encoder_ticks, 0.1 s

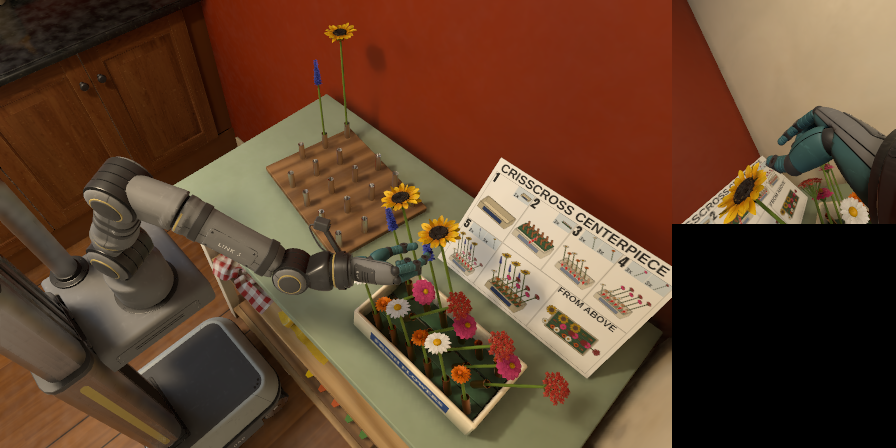R joints 64 17 3 101 -23 -39 89, 422 -482 359, 98 -21 -8, -16 -92 36, 11, tips 13 23 105, 13 56 105, 5 37 61. Torso joints 540. Base. Camera 44 -695 1017, 39 43 -81, 74 -68 -1
2775,2246,2087,3192,1788,1606,3065,11,13,23,105,13,56,105,5,37,61,540,0,0,2048

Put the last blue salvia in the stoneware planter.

2737,2158,2098,3268,1861,1629,3005,11,13,23,105,12,55,105,5,37,62,540,0,0,2048
